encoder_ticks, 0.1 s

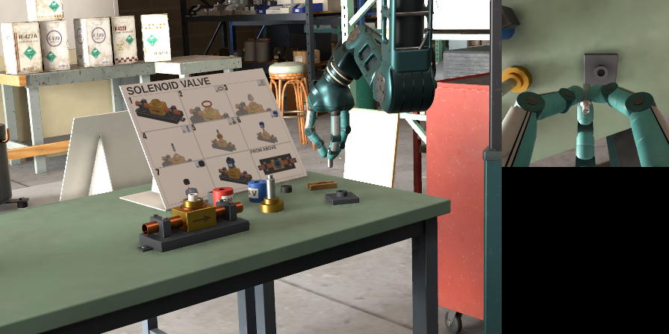R joints 57 -2 113 37 -85 122, 321 -240 112, 7 -5 -100, -99 -10 -7, 7, tips 0 -11 152, 11 6 152, -11 6 152. Torso joints 845. Base. Camera -307 1404 444, 44 -88 -20, -90 -44 -5
2694,2025,3332,2464,1078,3435,7,0,-11,152,11,6,152,-11,6,152,845,0,0,2048

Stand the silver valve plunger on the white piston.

2648,1975,3373,2507,1142,3378,0,0,-4,148,1,0,146,-1,0,146,845,0,0,2048
